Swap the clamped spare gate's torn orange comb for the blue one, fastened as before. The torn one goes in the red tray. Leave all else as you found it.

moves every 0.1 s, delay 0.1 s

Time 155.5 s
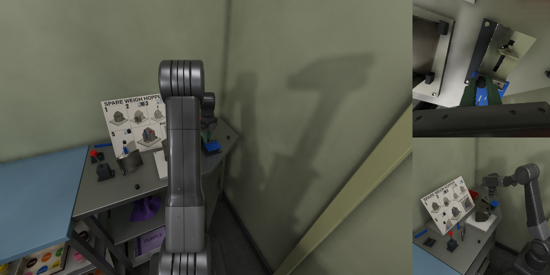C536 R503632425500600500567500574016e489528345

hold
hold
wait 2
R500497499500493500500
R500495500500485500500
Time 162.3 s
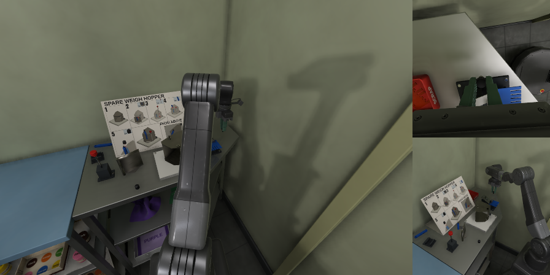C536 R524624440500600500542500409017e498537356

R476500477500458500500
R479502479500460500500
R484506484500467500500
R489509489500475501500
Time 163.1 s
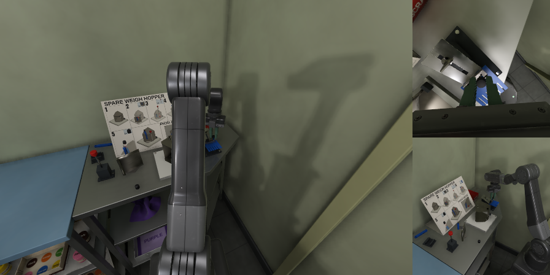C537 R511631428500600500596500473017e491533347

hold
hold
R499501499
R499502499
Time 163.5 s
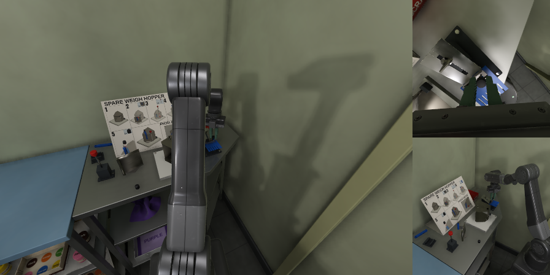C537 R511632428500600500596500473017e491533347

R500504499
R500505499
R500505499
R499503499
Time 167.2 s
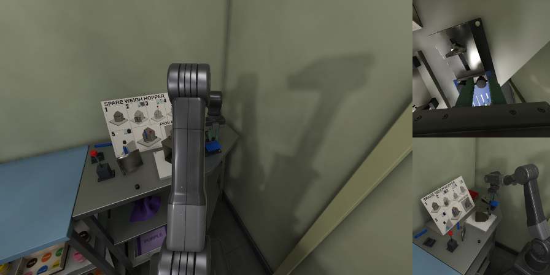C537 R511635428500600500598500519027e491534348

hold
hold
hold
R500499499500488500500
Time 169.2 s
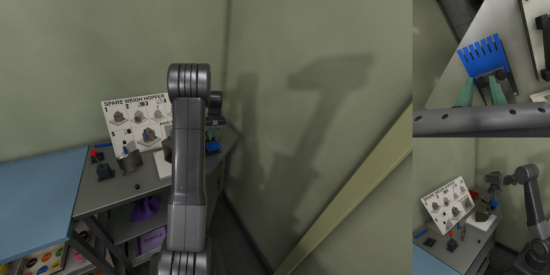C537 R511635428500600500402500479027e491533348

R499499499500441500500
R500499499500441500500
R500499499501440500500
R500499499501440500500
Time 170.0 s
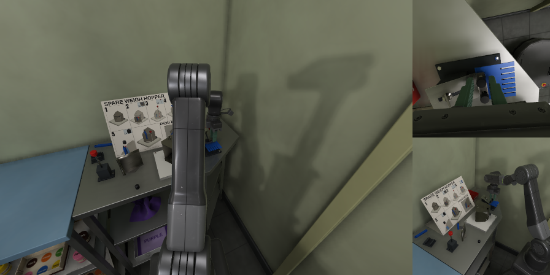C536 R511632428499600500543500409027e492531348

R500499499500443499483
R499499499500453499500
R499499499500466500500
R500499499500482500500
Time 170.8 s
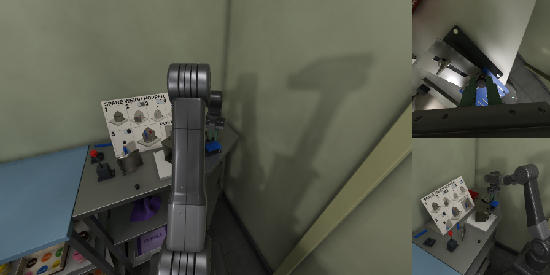C537 R511634428500600500596500473016e491533348

hold
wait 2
R499499499500512500500
R499499499500527501500
R500499499500542501500
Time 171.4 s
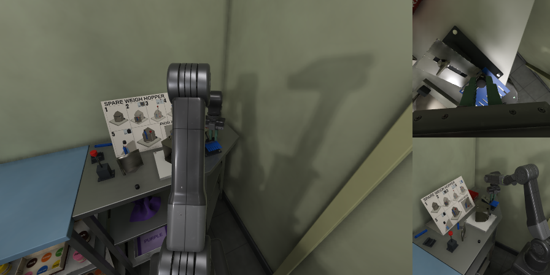C536 R511632428500600500595500467016e492531348

R500499499500553500500
R500499499500558500500
R500499499500559500500
R500499499500560500500
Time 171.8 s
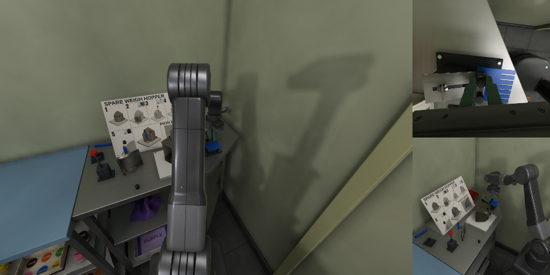C536 R511632428500600500548500412016e492531348

R500499499500560500500
R500499499500560500500
R500499499500559500500
R500499499500559500500
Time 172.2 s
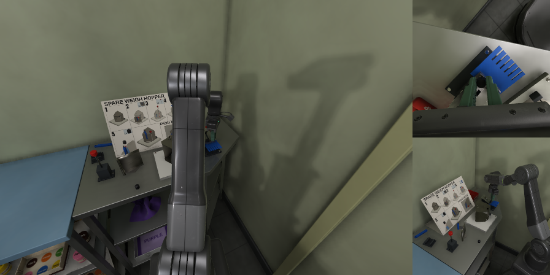C536 R511632428500600500461500408016e492531348

R500499499500560501500
R500499499500560501500
R500499499500560500500
R499499499500560500500
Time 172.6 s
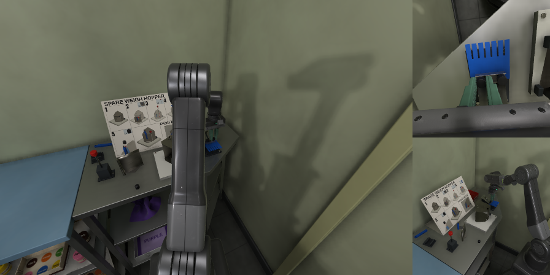C536 R511632428500600500404500473016e492531348

R499500499500559500500
R500500499500559501500
R500500499500560501500
R500500499500560500500
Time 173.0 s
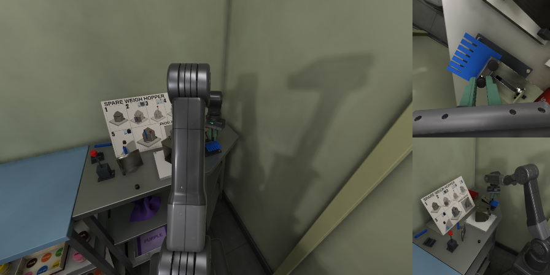C537 R511635428500600500419500559016e491533348

R499500499500560500500
R499500499500560500500
R499500499500559501500
R499500499500559501500
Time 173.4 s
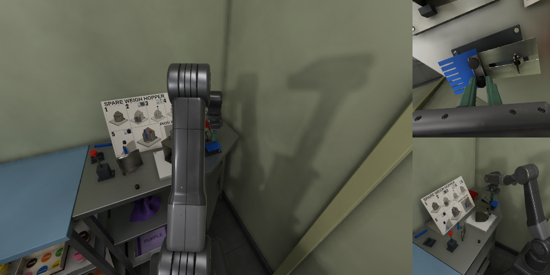C537 R511635428500600500496500600016e491533348

R499500499500560500500
R499500499500560500500
R499500499500557500511
R499500499500547500500
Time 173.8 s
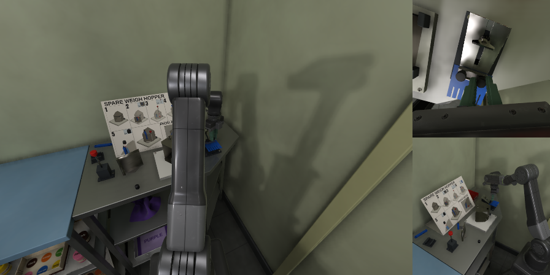C537 R511635428500600500575500566016e491533348

R500500499500534500500
R500499499500518500500
hold
hold
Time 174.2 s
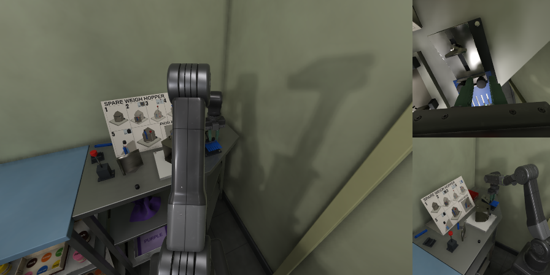C536 R511632428500600500598500520027e492531348

hold
hold
hold
R500499499500488500500
R500499499500474500500
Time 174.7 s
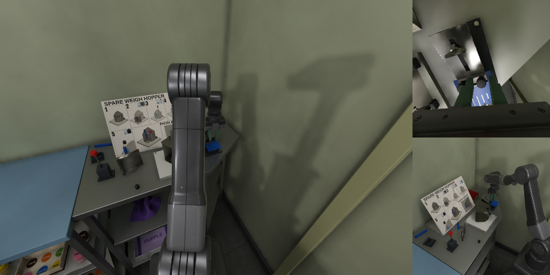C536 R511632428500600500598500521027e492531348

R499500499500459500500
R499500499500447500500
R500499499500441500500
R500499499500440500500
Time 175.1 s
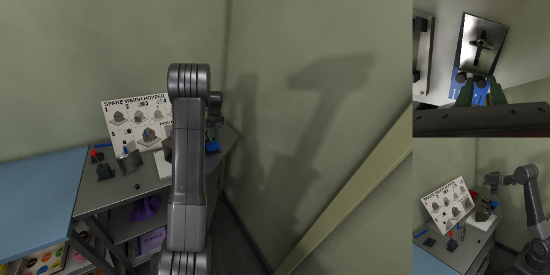C536 R511632428500600500563500577027e492531348

R500499499500440500500
R499499499500441500500
R499499499500441500500
R500499499500440500500
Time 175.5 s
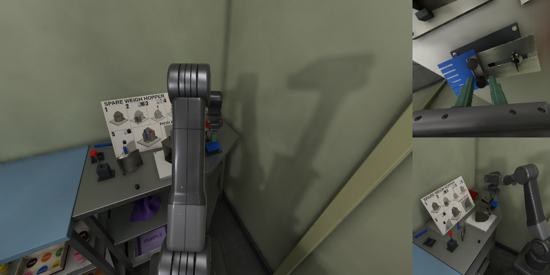C536 R511632428500600500479500598027e492531348

R500499499500440500500
R500499499500441500500
R499499499500441500500
R500499499500440500500
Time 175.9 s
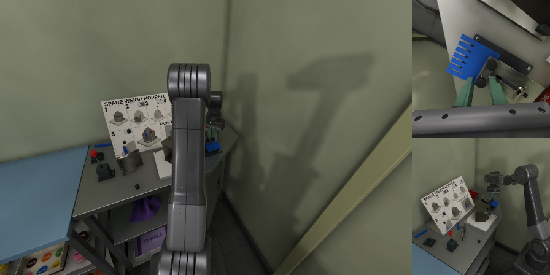C537 R511635428500600500411500545027e491534348

R500499499500440500500
R500500499500440500500
R499500499501440500500
R499499499501441500500
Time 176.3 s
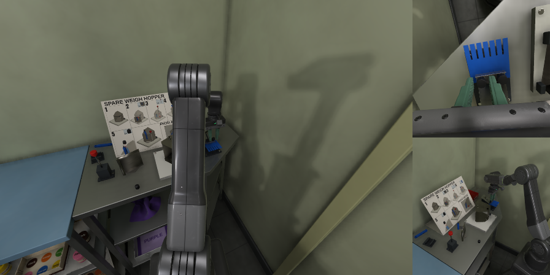C537 R511635428500600500409500458027e491534348

R500498498500441500500
R500499499500440500500
R500500499500440500500
R500499499500441500500
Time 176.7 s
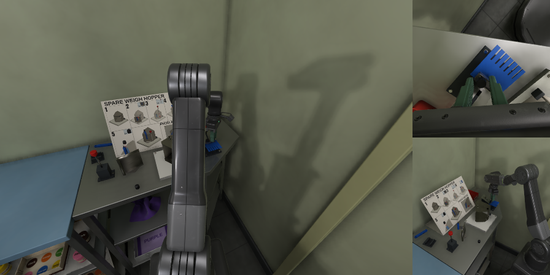C537 R511635428499600500477500403027e491534348

R499499499501441500500
R499499499501440500500
R500499499501440499500
R500499499500442499483
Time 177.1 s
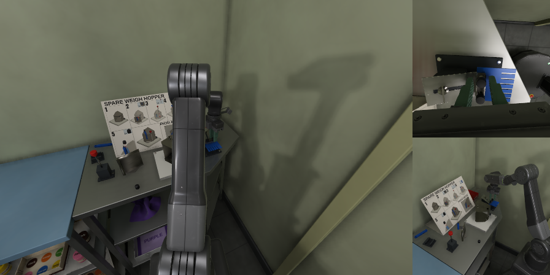C537 R511635428500600500561500421027e491534348

R499499499500453500500
R499499499500467500500
R500499499500482500500
hold
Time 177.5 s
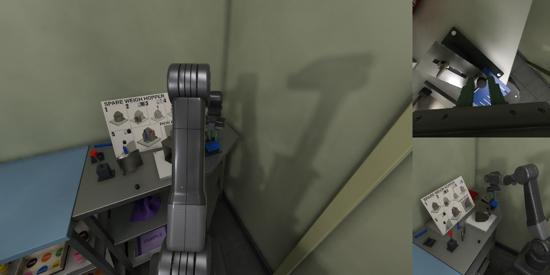C536 R511632428500600500596500472017e492531348

hold
hold
R500500499500500500493
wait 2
R499500499501513500500
R499500499500527500500
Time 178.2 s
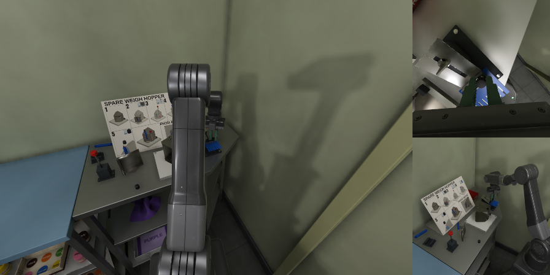C537 R511635428500600499597500474017e491534348

R499500499500541501500
R499500499500553501500
R500500499500559500500
R499500499500560500500
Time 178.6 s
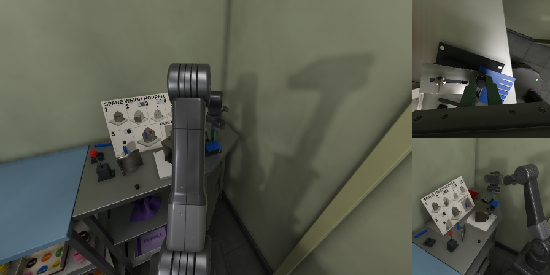C537 R511635428500600500566500425017e491534348

R499500499500560500500
R499500499500559500500
R499500499500559500500
R499500499500560500500
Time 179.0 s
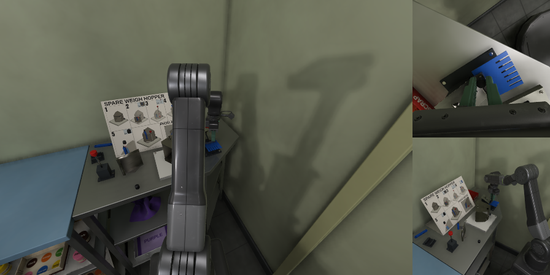C537 R511635428500600500482500402017e491534348

R499500499500560500500
R499500499500560500500
R500500499500559500500
R500500499500559500500
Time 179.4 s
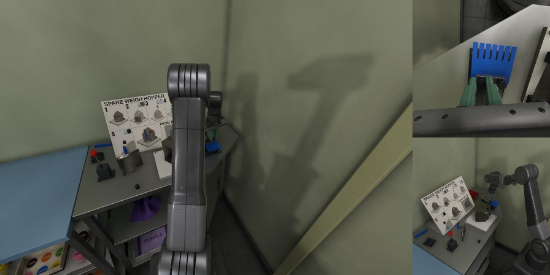C537 R511635428500600500412500453017e491534348

R500500499500560500500
R499500499500560500500
R499500499500560500500
R499500499500560500500
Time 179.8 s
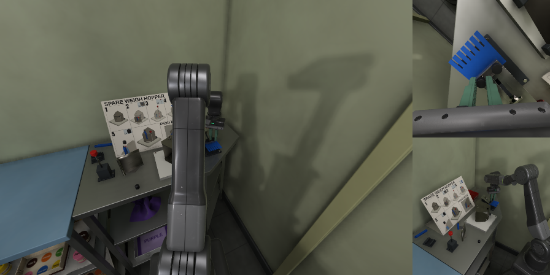C537 R511635428500600500408500539017e491534348

R500500499500559500500
R500500499500559500500
R500500499500560500500
R500500499500560500500
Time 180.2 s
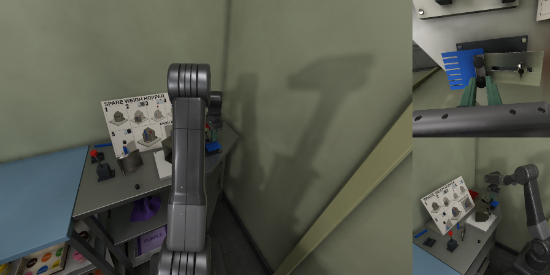C537 R511635428500600500473500596017e491534348

R499500499500560500500
R499500499500560500500
R500500499500559500500
R500500499500557500510
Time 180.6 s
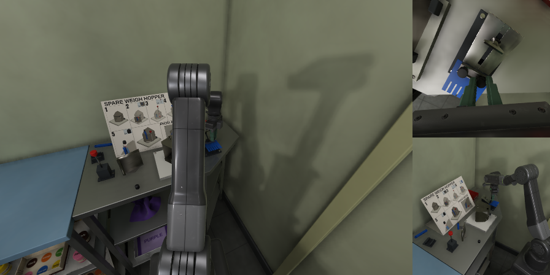C537 R511635428500600500559500581017e491534348

R500500499500547500500
R500500499500534500500
R499500499500518500500
hold
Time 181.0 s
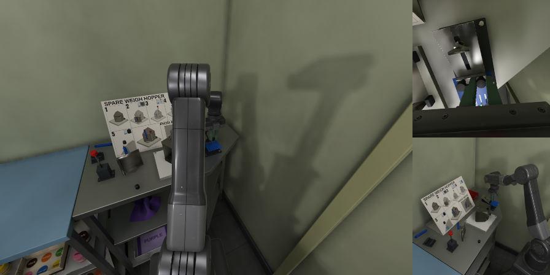C537 R511635428500600500597500524017e491534348

hold
R500499499500500500500
hold
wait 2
R500499499500488500500
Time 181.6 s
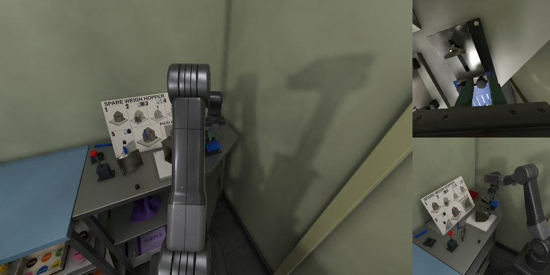C536 R511632428500600500598500519027e492531348

R500499499500474500500
R500499499501458500500
R499499499501446500500
R499499498500442500500
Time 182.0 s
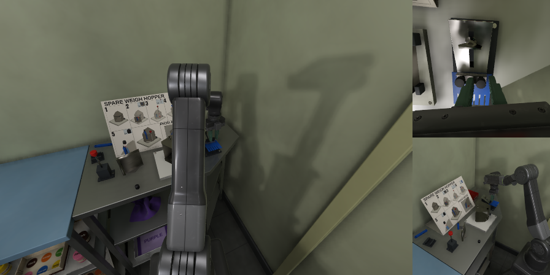C536 R511632428500600500578500562027e492531348

R500499499500441500500
R500499499500440500500
R500499499500440500500
R499499499500441500500
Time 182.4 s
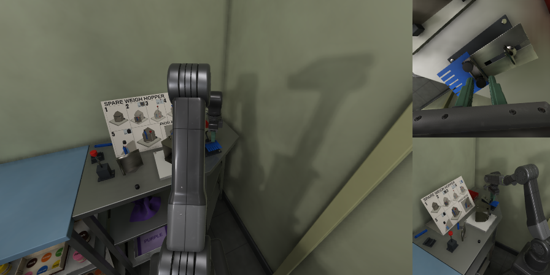C536 R511632428500600500501500600027e492531348

R499499499500441500500
R500499499500440500500
R500499499500440500500
R500499499501440500500
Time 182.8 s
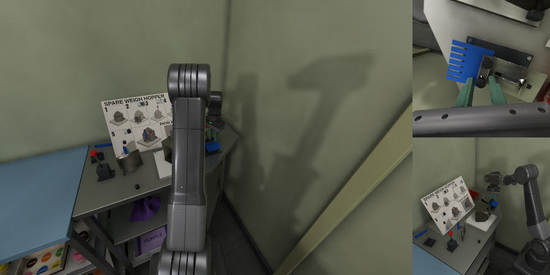C536 R511632428500600500422500563027e492531348

R499499499501440500500
R500499499500441500500
R500499499500441499500
R500499499501440499500
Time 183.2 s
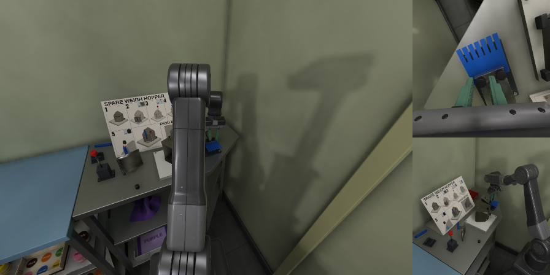C537 R511635428499600500402499479027e491534348

R499499498500440500500
R499499498500441500500
R500500499500441500500
R500499499500440500500
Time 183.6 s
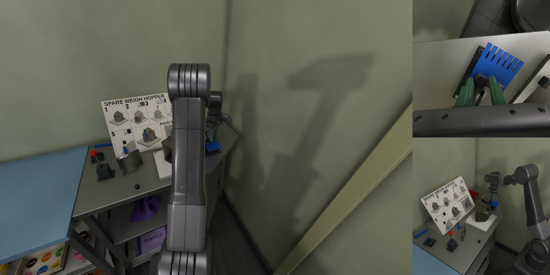C536 R511632428500600500456500410027e492531348

R500499499500440500500
R499499499501440500500
R499499499501441500500
R500499499501441500500
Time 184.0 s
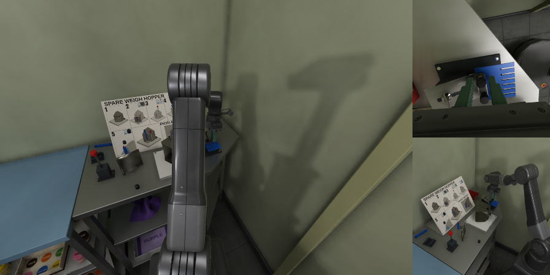C536 R511632428500600500543500410027e492531348

R500499499500442500483
R500499499500453500500
R499499499500467500500
R500499499501482500500
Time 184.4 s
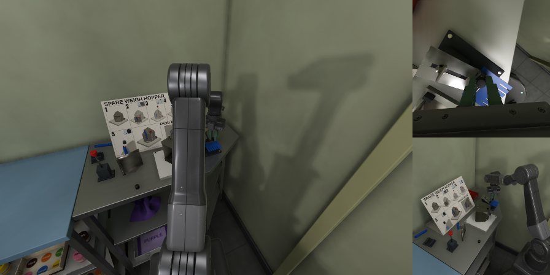C536 R511632428500600500593500464017e492531348

hold
R500499499500499500493
hold
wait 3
R499499499500513500500
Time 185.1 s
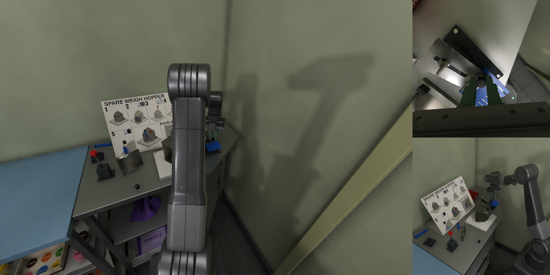C536 R511632428500600500597500474017e492531348

R499499499500527500500
R500499499500541500500
R500499499500553500500
R500499499500559500500
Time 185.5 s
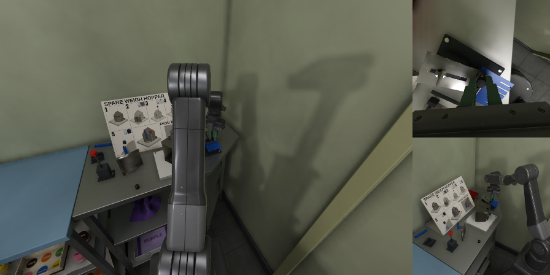C537 R511635428500600500580500441017e491533348

R500499499500560500500
R500499499500559500500
R500499499500559500500
R500499499500560500500
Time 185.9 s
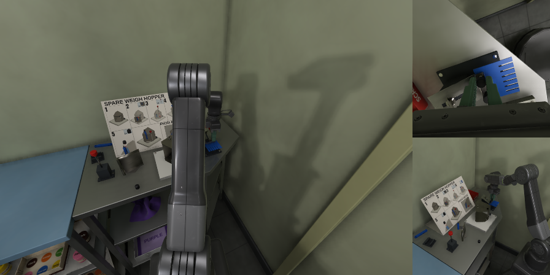C536 R511632428500600500505500400017e492531348

R500499499500560501500
R500499499500560501500
R500499499499560500500
R500500499499559500500
